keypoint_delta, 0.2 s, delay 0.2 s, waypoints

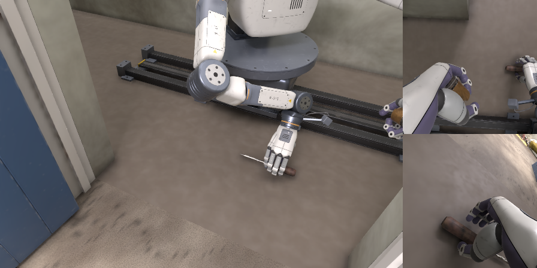R 276 720 640, -1 100 -2, -46 -2 -89, 45, tips 15 19 124, 21 77 125, 4 81 125, -13 81 122, -28 83 109. L 482 462 575, -29 66 69, -5 -73 68, 9, tips 15 -30 123, 22 -52 99, 3 -58 116, -12 -51 94, -20 -31 78. Base. Camera 746, 0 67 74, 100 -1 0

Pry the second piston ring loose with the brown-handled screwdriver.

R500503499503500510497501497t500494500i500502500m500500501r500500500l500500500 L500499500500508492499494505t498493499i500501499m500501500r500503497l503499501 B500500500
